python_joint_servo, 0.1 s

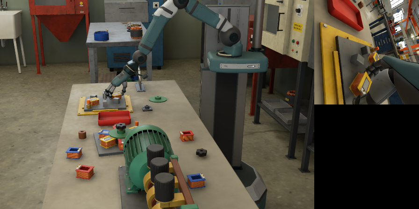R joints 77 49 101 -12 -34, 198 -604 45, -29 -24 -93, 64 -76 -1, 61, tips 15 8 124, 22 85 125, 4 84 125. Torso joints 635. Base. Camera 2146 -326 681, -94 -3 -33, -3 100 -1
arm.servo_j([1.336, 0.856, 1.762, -0.208, -0.597])
arm.gripper.move(0.061)
arm.move_thumb(0.015, 0.008, 0.124)
arm.move_index(0.022, 0.085, 0.125)
arm.move_middle(0.004, 0.084, 0.125)
torso.move(0.635)
base.move(0.000, 0.000, 0.000)

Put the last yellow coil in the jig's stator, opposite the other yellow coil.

arm.servo_j([1.337, 0.848, 1.763, -0.199, -0.598])
arm.gripper.move(0.062)
arm.move_thumb(0.015, 0.009, 0.124)
arm.move_middle(0.005, 0.086, 0.125)
